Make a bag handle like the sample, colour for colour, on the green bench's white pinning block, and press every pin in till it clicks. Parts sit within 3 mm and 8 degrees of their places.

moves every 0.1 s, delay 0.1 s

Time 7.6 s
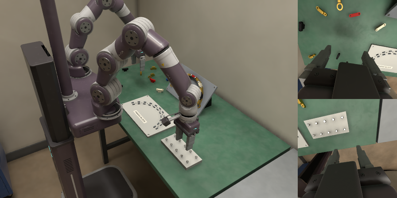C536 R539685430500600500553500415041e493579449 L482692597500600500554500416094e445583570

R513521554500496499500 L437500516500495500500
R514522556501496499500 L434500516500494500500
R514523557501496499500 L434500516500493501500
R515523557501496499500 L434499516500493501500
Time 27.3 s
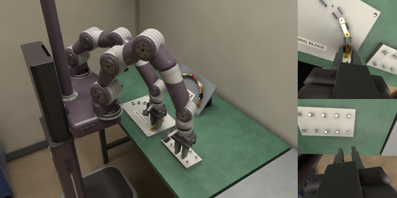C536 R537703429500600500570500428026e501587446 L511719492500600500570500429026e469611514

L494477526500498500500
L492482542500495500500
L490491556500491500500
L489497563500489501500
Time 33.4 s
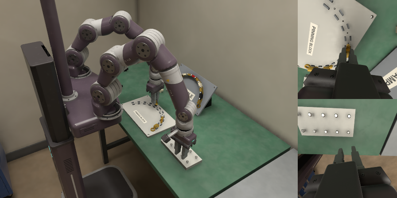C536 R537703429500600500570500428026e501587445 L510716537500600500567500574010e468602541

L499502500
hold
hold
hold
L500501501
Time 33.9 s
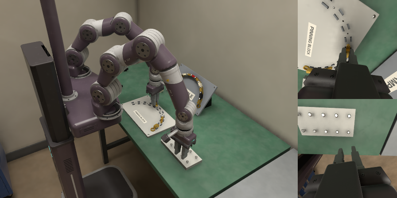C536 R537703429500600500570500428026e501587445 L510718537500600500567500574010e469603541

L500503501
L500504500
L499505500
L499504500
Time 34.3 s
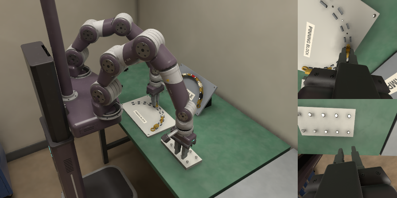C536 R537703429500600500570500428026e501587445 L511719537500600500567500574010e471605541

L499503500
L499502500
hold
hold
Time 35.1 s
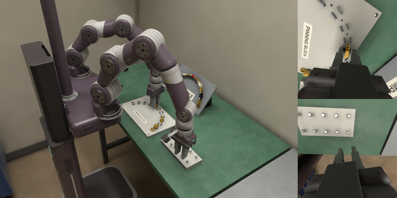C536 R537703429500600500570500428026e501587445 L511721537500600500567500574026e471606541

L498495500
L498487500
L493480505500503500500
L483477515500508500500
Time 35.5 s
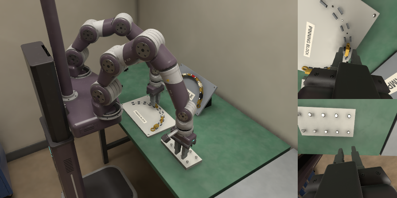C536 R537703429500600500570500428026e501587445 L510716538500600500568500573026e469602541

L474480525500516500500
L467489531500527500500
L464496534500534501500
L463499535500536501500
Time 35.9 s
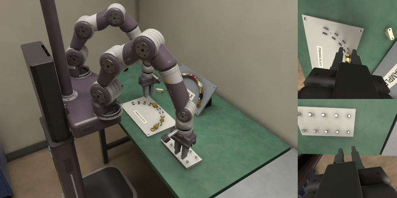C536 R537703429500600500570500428026e501587445 L497711550501600500590499544026e460593549

L462500536500536501500
L462500536500536501500
L463500535501536500500
L462500535501536500500
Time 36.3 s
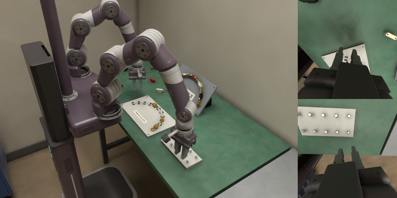C536 R537703429500600500570500428026e501587445 L481711565501600499600499491026e453590558

L462500536501536501500
L462500536501536501500
L463500536500536501500
L463500536500536501500
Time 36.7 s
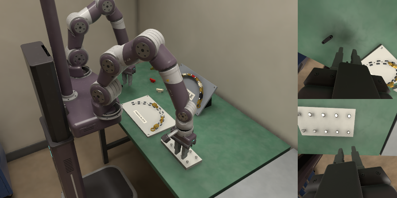C536 R537703429500600500570500428026e501587445 L467711579501600499584499446026e446588566

L462500536501536500500
L462500536501536500500
L462500536501536501500
L462500536502536501500
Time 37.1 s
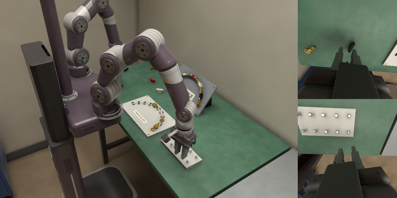C536 R537703429500600500570500428026e501587445 L449711596501600499537498407026e434587579

L462500536502536501500
L462500536501536501500
L463503534501532501500
L466507531501525501500
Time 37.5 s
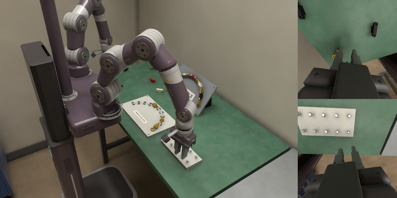C536 R537703429500600500570500428026e501587445 L435711609501600499491499400026e426588586

L474509525501518501500
L484511515501511501500
L492509507501505501500
L497504503501502501500
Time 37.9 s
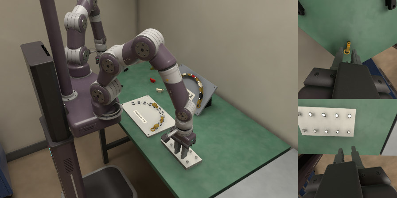C536 R536703430500600500570500428026e501587445 L426716618501600499468499405026e420593594

L499501500
hold
hold
hold
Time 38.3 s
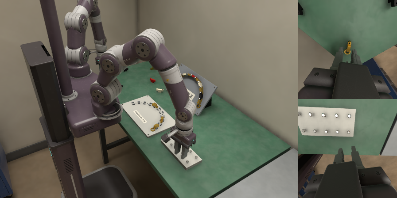C536 R537703430500600500570500428026e501587445 L426716618500600500467500406026e420593594

L499509498
L499518497500499500500
L499518498
L500512499
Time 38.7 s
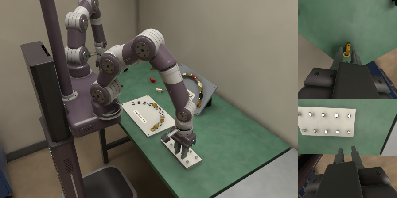C536 R537703429500600500570500428026e501587445 L426721617500600499468499405026e421596597

L500506499
hold
L499499500
hold
L499500500500500500473
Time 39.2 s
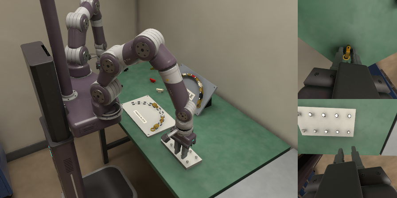C536 R537703430500600500570500428026e501587445 L426724617500600500468500405026e421599599

hold
hold
hold
L499498500
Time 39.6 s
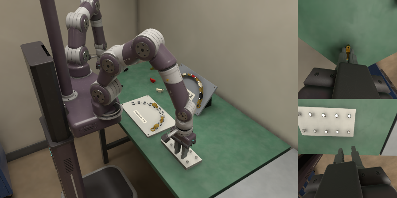C536 R537703430500600500570500428026e501587445 L426724617500600500468500405010e421599599

L499490500
L501481499
L507471492500497500500
L515466483500494500500
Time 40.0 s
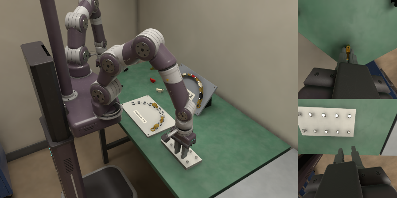C536 R537703430500600500570500428026e501587445 L426718617500600500469500405010e421596596

L528473472500491500500
L539486462499488499500
L544495457499487499500
L544499455499486499500
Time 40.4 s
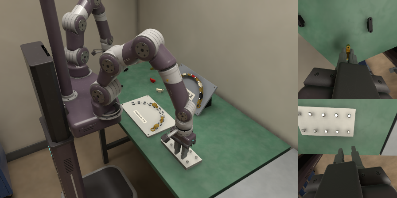C536 R537703429500600500570500428026e501587445 L440709604500600501484501401010e426586583

L542499452498486499500
L539499450498487499500
L536500448499487498500
L533500446499486498500
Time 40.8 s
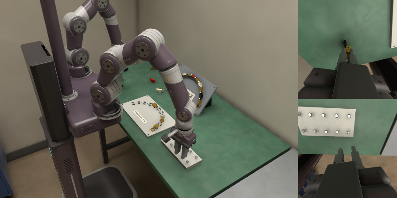C536 R537703429500600500570500428026e501587445 L458708583499600501504501400010e438585570

L530500444498486499500
L528500443498486499500
L525501444498487499500
L523504447498488499500
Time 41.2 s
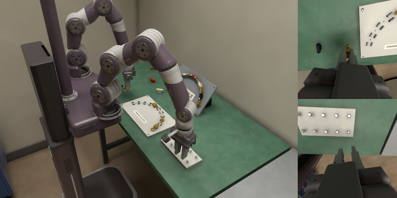C536 R537703429500600500570500428026e501587445 L473709556500600502527502404010e448586552

L517511459498492499500
L512518472498496499500
L506518486
L501514496499499500500
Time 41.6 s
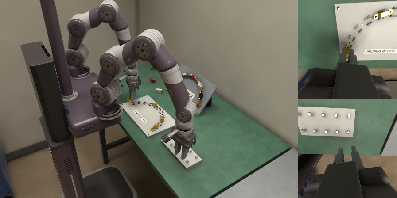C536 R537703429500600500570500428026e501587445 L479714543500600501534501406010e454590545

L499507500
hold
hold
L499500500
L498502500
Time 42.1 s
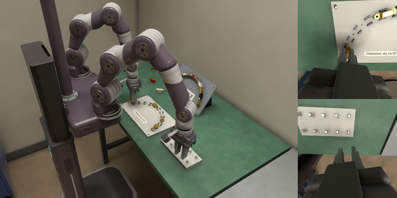C536 R537703429500600500570500428026e501587445 L479717543500600500535500406010e457593544

L498504501
L498504501
L498505501
L499505500
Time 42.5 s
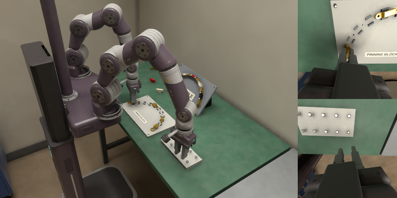C536 R537703429500600500570500428026e501587445 L479719543500600500535500406010e458595544

L499504500
L499503500
hold
hold
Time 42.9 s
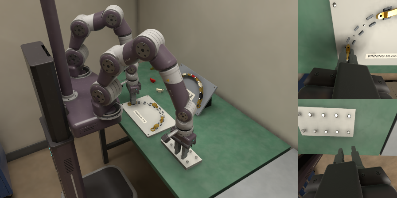C536 R537703429500600500570500428026e501587445 L479721543500600500535500406010e459596544

L499500500500500500516
hold
hold
hold
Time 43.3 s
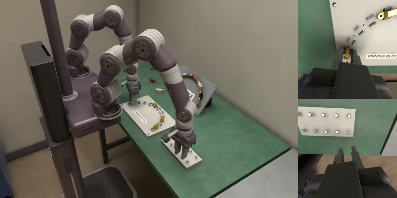C536 R537703429500600500570500428026e501587445 L479721543500600500535500406026e459596544

L498497501
L498489501
L497480505
L489477519500501500500
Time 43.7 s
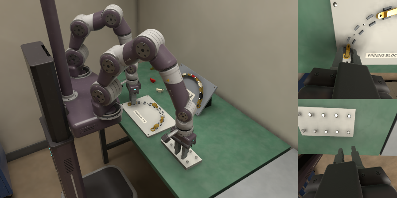C536 R537703429500600500570500428026e501587445 L479719543500600500535500406026e458595544

L480480534500502500500
L472488548500503500500
L468495557500503500500
L467499560500503501500
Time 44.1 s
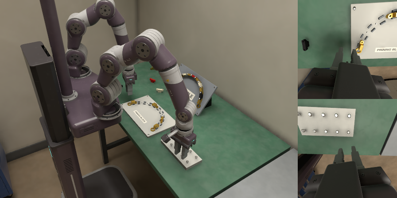C536 R537703429500600500570500428026e501587445 L471711557501600500532499405026e449587553

L467501559501503501500
L470505552
L475509541502502501500
L484511526
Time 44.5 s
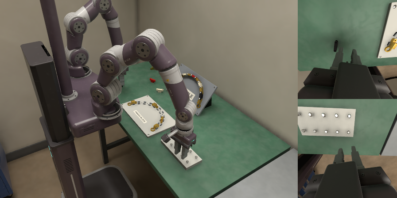C536 R537703429500600500570500428026e501587445 L458712581501600499529498404026e441587570

L492511513
L497506505
hold
hold
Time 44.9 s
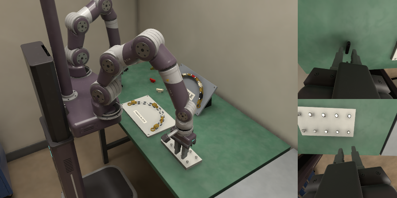C536 R537703429500600500570500428026e501587445 L454716588500600500527500404026e441591577

L499510500500501500500
L500520499500502500500
L500519499
L499513500
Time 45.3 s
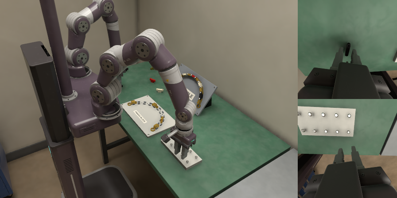C536 R537703429500600500570500428026e501587445 L454720588500600500526500403026e444594579

L499506500
L499501500
hold
hold
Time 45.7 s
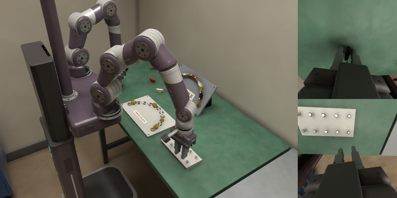C536 R537703429500600500570500428026e501587445 L454724588500600500526500403026e446597580

L499500500500500500474
hold
L499499500
hold
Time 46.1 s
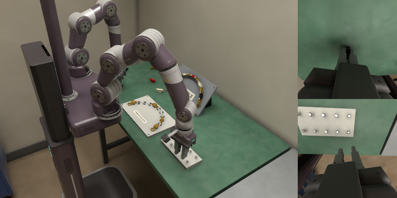C536 R537703429500600500570500428026e501587445 L454724588500600500526500403010e446597580

L499498500
L499491500
L500481499
Re499500500 L505470491500498500500e491474483
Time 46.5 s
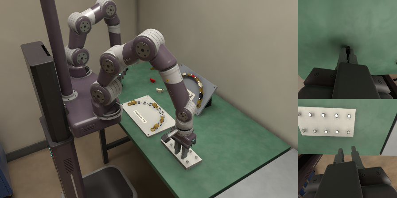C536 R537703430500600500570500428026e501587445 L454721588500600500526500403010e443594578

L511464480499494500500
L522473466499491500500
L531486454499488500500
L535494448499487500500
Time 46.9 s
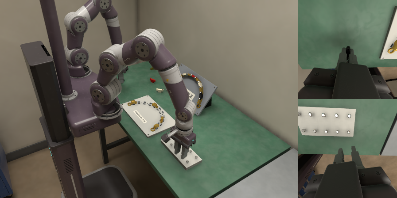C536 R536703429500600500570500428026e501587445 L460710580500600501533501406010e442585568

L536498447499486499500
L536500446498486499500
L535500446498486499500
L535500446498486499500
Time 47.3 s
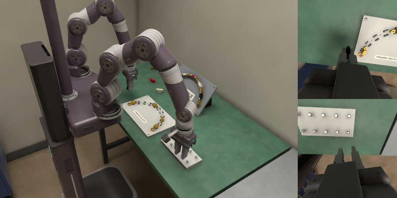C536 R537703429500600500570500428026e501587445 L478708554499600501554502416010e452587549

L536499446498486499500
L536499447498486499500
L536499447499486499500
L536499446499486499500
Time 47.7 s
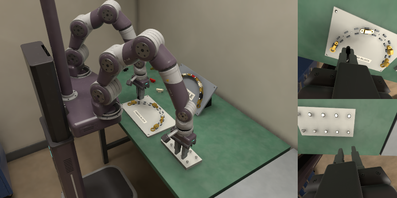C536 R537703429500600500570500428026e501587445 L492708534500600501569501428010e457590539

L535500446499487499500
L535501448499487499500
L533504452499488499500
L525511462499492499500
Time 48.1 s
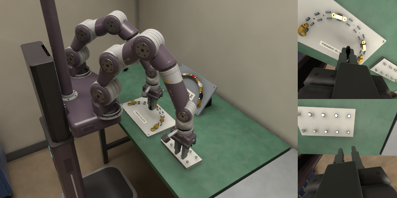C536 R537703429500600500570500428026e501587446 L508708511499600501582501443010e465599526

L516518474499495499500
L508518487
L502514496
L499508499499500499500
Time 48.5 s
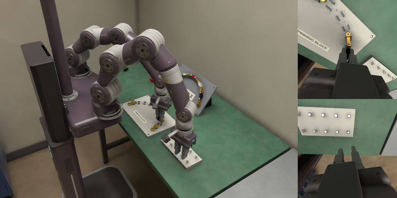C536 R537703429500600500570500428026e501587446 L517715499499600501587501450010e471610519

hold
hold
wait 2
L498500499
L498501498
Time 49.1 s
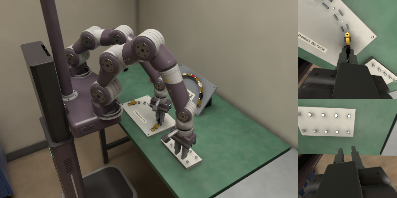C536 R537703429500600500570500428026e501587446 L517717499500600500587500450010e471611519

L498501499
L498502500
L498503500
L499504500
